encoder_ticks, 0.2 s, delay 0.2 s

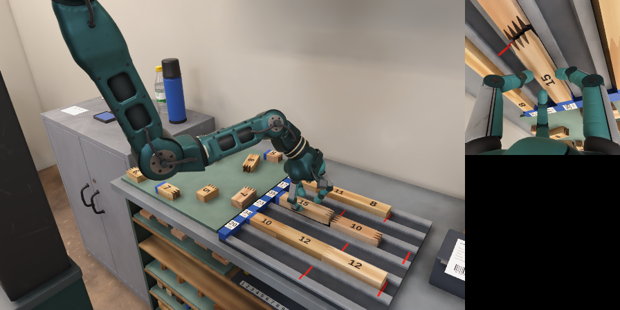R joints 22 8 89 -26 -59 -130, 480 -194 56, 19 -1 -98, -46 88 -10, 39, tips 0 -26 151, 28 16 152, -22 12 150. Torso joints 833. Base. Camera -180 -561 579, 64 61 -46, 67 -74 -5
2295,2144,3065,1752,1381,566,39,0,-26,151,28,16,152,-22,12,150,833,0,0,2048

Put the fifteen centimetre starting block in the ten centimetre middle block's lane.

2294,2143,3048,1747,1397,575,24,0,-22,150,16,9,148,-16,10,148,833,0,0,2048
